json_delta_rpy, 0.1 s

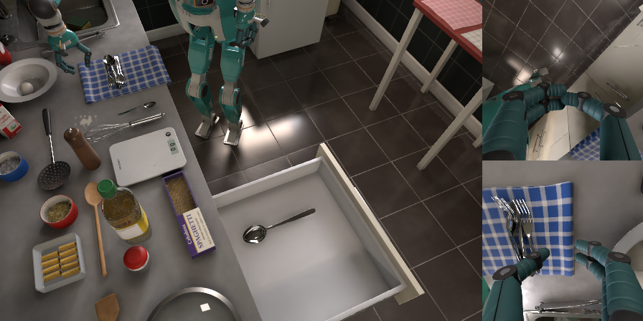R 594 -273 997, -3 4 -100, 64 -77 -5, 40, tips 0 -29 145, 12 28 146, -12 28 147. L 352 277 1036, 0 1 -100, 97 -23 0, 0, tips 0 6 128, 12 -3 130, -12 -3 130. Base. Camera 1309 571 1832, -51 -17 -84, -31 95 0

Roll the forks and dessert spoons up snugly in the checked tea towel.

{"right": {"position": {"x": 1.6, "y": -1.6, "z": -12.0}, "rotation": {"roll": 0.0, "pitch": 0.0, "yaw": -0.5}}}
